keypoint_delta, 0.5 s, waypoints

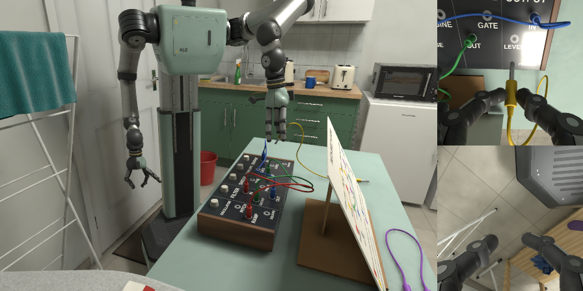R -381 654 1132, 1 99 -13, 90 5 43, 25, tips 0 -22 145, 23 102 129, 0 20 147, -23 102 129. L 217 281 866, 19 98 -7, 40 -1 91, 8, tips 0 15 145, 23 -79 145, 0 -11 146, -23 -79 144. Base. Camera 1281, 1 36 93, 100 -1 0

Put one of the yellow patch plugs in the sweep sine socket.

R500500500496500499504500503t500500500i500500500m500501500r500500500 L406502473537469406529469433t500494498i500497498m500509497r500497499 B500500500
